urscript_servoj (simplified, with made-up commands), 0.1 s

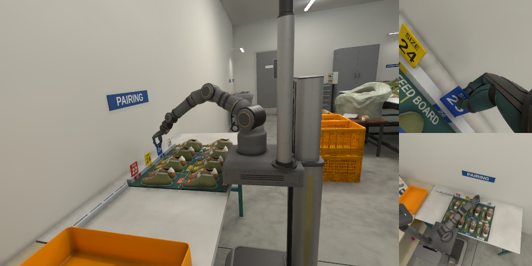R joints 34 57 19 67 -4 19 -29, 648 -206 84, 5 -10 -99, 100 1 5, 0, tips 13 33 105, 18 45 106, 4 45 105. Torso joints 586. Base. Camera 40 928 464, 27 -93 -24, -96 -25 -9
servoj([0.5966, 0.9997, 0.3276, 1.1721, -0.0659, 0.3309, -0.5014])
rq_move(254)
set_thumb([0.013, 0.033, 0.105])
set_index([0.018, 0.045, 0.106])
set_middle([0.004, 0.045, 0.105])
set_torso([0.586])
set_base([0.000, 0.000, 0.0000])

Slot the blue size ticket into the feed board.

servoj([0.6634, 1.0652, 0.4110, 1.1086, -0.0408, 0.3845, -0.5679])
rq_move(255)
set_thumb([0.014, 0.038, 0.104])
set_index([0.018, 0.042, 0.104])
set_middle([0.004, 0.043, 0.104])
